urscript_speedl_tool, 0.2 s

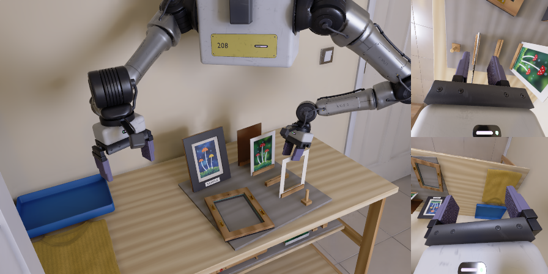R -194 374 595, 2 100 -3, -73 -1 -68, 94. L 283 661 1046, -30 94 -17, -50 0 87, 37. Base. Camera 854, -3 47 88, 100 7 0

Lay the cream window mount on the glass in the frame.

speedl(in_tool([0.000, 0.000, 0.000, 0.00, 0.00, 0.00]), a=5) # right
rq_move(0) # right
speedl(in_tool([0.000, -0.004, 0.003, 0.00, 0.00, 0.00]), a=5) # left
rq_move(254) # left
set_base([0.000, 0.000, 0.00])
